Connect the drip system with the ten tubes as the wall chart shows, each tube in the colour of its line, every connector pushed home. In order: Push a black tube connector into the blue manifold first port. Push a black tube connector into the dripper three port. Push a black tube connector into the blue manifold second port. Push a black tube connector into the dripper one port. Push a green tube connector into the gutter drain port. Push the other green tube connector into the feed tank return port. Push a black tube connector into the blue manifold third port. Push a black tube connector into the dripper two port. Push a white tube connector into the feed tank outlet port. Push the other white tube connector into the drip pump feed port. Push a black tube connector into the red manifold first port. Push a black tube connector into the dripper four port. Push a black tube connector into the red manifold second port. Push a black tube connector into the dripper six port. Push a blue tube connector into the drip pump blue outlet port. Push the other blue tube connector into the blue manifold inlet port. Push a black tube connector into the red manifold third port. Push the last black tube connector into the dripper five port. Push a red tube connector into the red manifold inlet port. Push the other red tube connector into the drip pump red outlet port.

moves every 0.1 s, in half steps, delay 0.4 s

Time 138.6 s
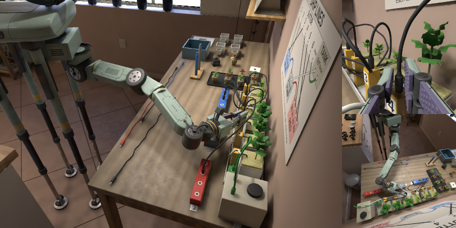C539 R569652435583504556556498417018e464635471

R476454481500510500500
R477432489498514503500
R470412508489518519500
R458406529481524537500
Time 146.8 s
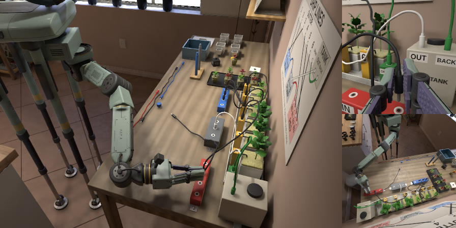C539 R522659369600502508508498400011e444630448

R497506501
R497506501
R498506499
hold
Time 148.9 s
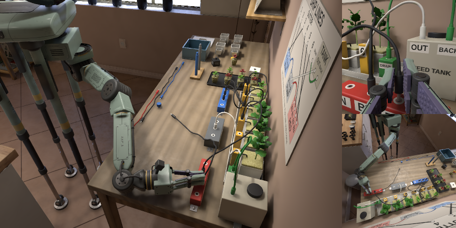C539 R523664368600498508508498400011e444634447

hold
hold
hold
hold
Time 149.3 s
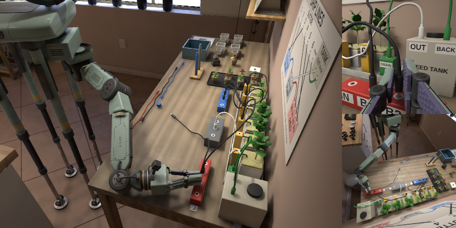C539 R520664368600498508508498400011e443634447

hold
hold
hold
R497512501
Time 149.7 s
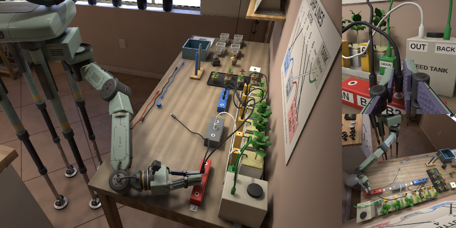C539 R520664368600498508508498400011e443634447

R497516501
R496520500
R498522499
R498526499
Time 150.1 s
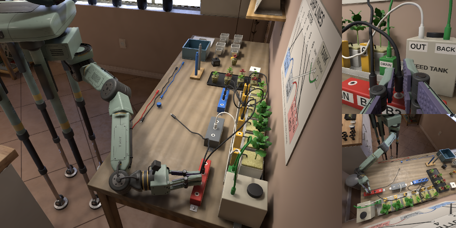C539 R520664368600498508508498400011e443634447

R498532499
R498532499
hold
hold
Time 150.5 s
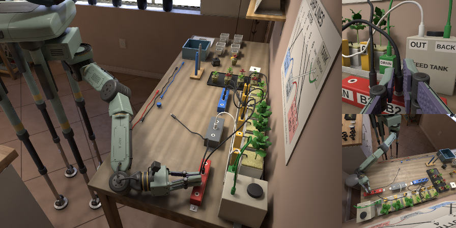C539 R520665368600497508508498400011e443635446

hold
R500516500
R500504500502500508510
R500502500501500505506
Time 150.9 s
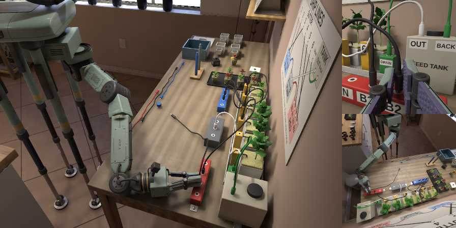C539 R520666368600496508508497400011e443636446

hold
hold
R502498501499500502500
R506496501500500504500
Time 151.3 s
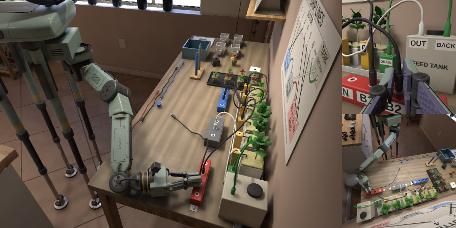C539 R520666368600498508508498400012e443635446

R511492502500500507500
R509494501499500506500
hold
hold
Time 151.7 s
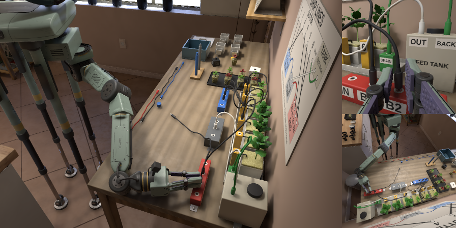C539 R520666368600499508508498400017e444634447

R500498500500500500483
hold
R500500500
hold
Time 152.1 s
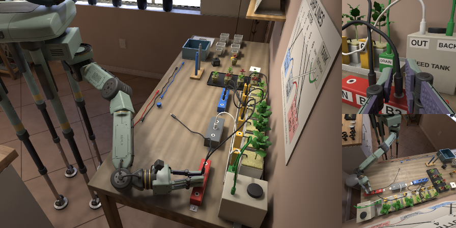C539 R522665368600503508508498400017e444633447

hold
hold
hold
R500508500
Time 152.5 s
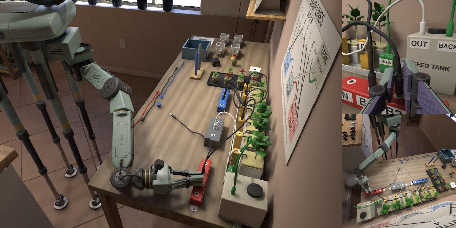C539 R522665368600503508508498400011e444633447

R500512500
R500518500
R500522500
R500524500
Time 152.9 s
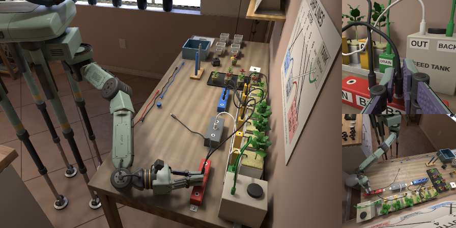C539 R522665368600503508508498400011e444633447

R500528500
hold
hold
hold
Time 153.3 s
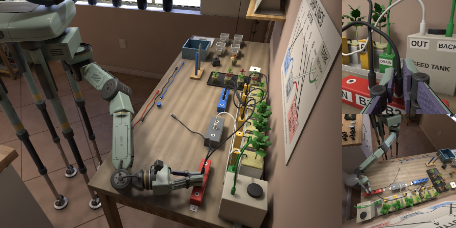C539 R522665368600501508508497400011e444634447

R500512500
R500504500502500504510
R500502500
R500502500501500503500
hold
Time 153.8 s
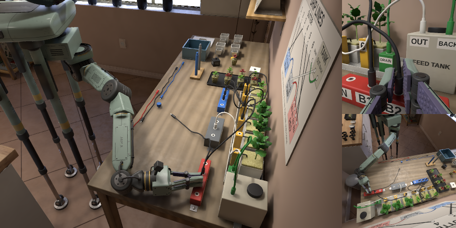C539 R522666368600501508508497400011e444635447

R497498501
R484496500
R468490503499500502500
R453484510497500517500
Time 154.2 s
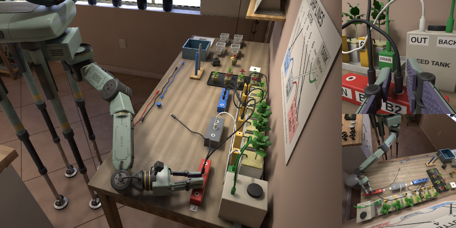C539 R521666368600502508508498400021e444634447

R448480523496500535500
R451478541497498554500e532414560
R458482561496498571500
R463482587496500583500
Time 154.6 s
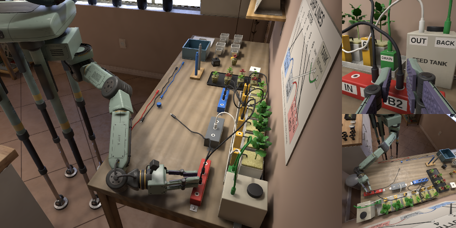C539 R517665369600505507508498400021e444632448

R468486611496502588500e574458640
R475486627499512585500e580494662
R484490632502526580500e573526665
R492492634505538575500e554536658
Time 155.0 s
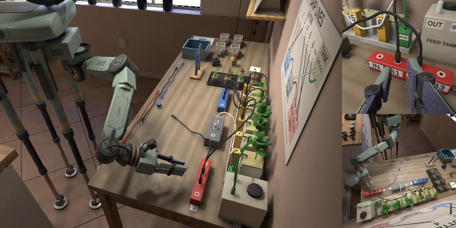C539 R506661379588546507508499400021e452615460

R497494641509548572500e533528642
R498500642515552566500e516524616
R500504636516552556500e509526584
R504508636516556540500e501520586
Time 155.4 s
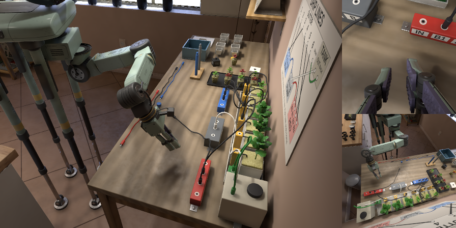C539 R501658406547588498494501400021e468611493

R508514634513558521500e491502592
R508522618508556509500e485500590
R508532597504550505500
R507540569501534503500
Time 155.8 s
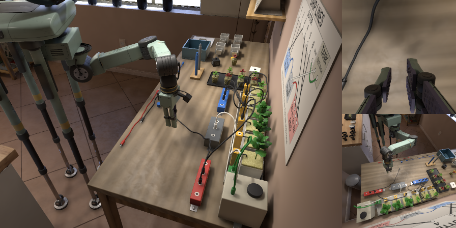C539 R501658432508600497461500408021e472617519

R503542539502518501500
R502526517
hold
hold
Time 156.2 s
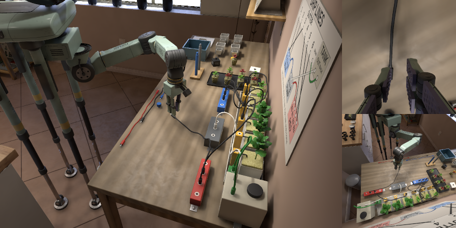C539 R502664460498600502425500434021e470619539

hold
hold
R503514499500500500497
R504528498
R503536499500502500500
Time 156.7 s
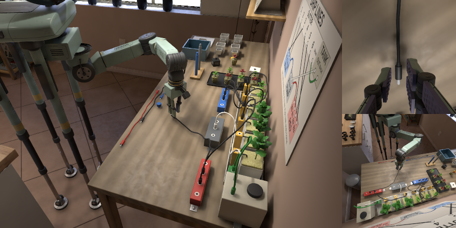C539 R503668463498600503422500438021e469622543

R501532498
R500524500
R500514500500500500482
hold
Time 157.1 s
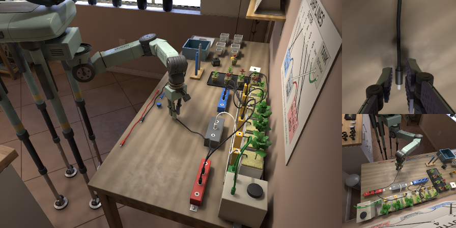C539 R503672463498600503422500438018e470624543

hold
R500502500
hold
hold
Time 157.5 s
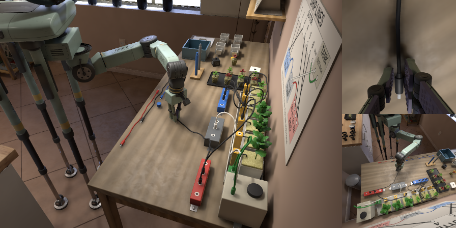C539 R503676463498600503421500439012e470626544

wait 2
R502480497
R502456489498498499500
R503438474495494497500
R509432457492490493500
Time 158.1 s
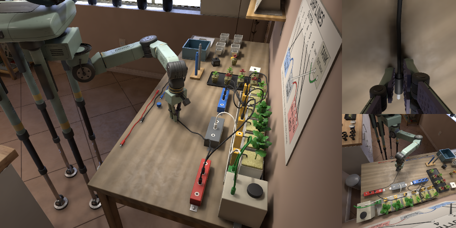C539 R503677463498600503421500438011e470626544

R513428434481480482500
R517430415468470468500
R522440406461466456500e495480497
R527448398457464450500e496480491
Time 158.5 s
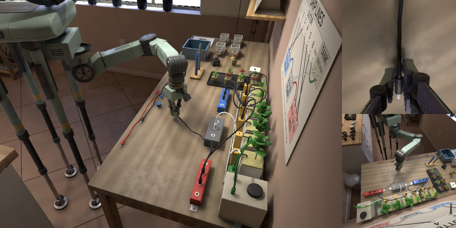C539 R504669460499600501423500437011e470622541

R531458398461466447500e498478476
R536462394464466442500e501476454
R541468394468466440500e511496430
R543474398471466439500e516514408
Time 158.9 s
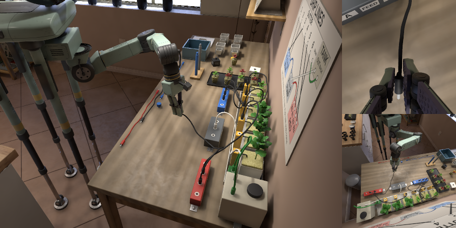C539 R508654443522596484437501422011e469616537

R548482405473464438500e512516391
R552486414479464437500
R559490423485464434500e491512368
R566492434489466436500e481520364
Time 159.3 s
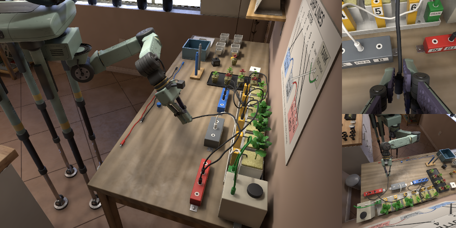C539 R515645421563573473459500409011e470612527

R580498445494468446500e476536370
R589506459498474464500e468534387
R586506476500486479500e473520419
R573504489500496493500e485516461
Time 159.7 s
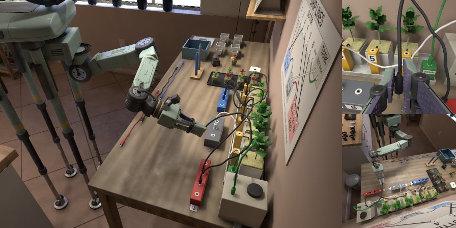C539 R527642402593534486485498401011e471615501

R560506500e493510480
R545508503e494502490
R524504502e496496491
hold
